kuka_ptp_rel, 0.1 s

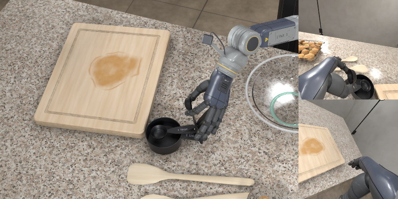R joints 6 100 -64 67 57 -97 53, 592 2 256, 0 0 -100, 100 0 0, 96, tips 15 -12 123, 21 106 124, 4 106 125, -13 107 122, -28 104 102. L joints 72 72 -63 72 45 -55 79, 622 561 141, 65 -24 -72, -36 -93 -1, 58, tips 21 -27 125, 22 -61 126, 4 -139 114, -16 -134 108, -36 -120 89. Torso joints 545. Camera 905 1315 1264, -14 -59 -80, -93 36 -11

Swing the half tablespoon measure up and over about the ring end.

L: PTP_REL {A1 0.03, A2 -0.06, A3 -0.02, A4 0.25, A5 -0.15, A6 -0.12, A7 0.19}
L: GRIP(57.9)
